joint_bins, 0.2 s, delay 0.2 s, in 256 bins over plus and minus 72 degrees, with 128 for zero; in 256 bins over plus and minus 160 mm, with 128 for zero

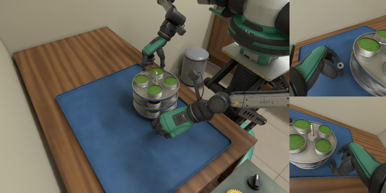R joints 87 57 -83 128 47 -77 91, 482 -118 926, 4 22 -98, 98 -22 -1, 36, tips 15 12 125, 15 83 126, 6 43 74, -10 40 66, -22 39 59. L joints 108 53 -119 103 60 -23 82, 578 114 880, 2 -51 -86, -100 0 -3, 26, tips 15 -18 124, 15 -75 125, 7 -43 74, -10 -40 66, -22 -39 60. Torso joints 228. Camera 814 461 1410, -32 -64 -69, -89 45 -1

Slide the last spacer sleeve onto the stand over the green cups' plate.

127 127 126 126 126 129 121 65 128 131 128 128 125 128 128 128 127 128 128 128 128 128 128 128 127 128 127 129 127 127 69 128 128 128 128 128 128 128 128 128 128 128 128 128 128 128 128
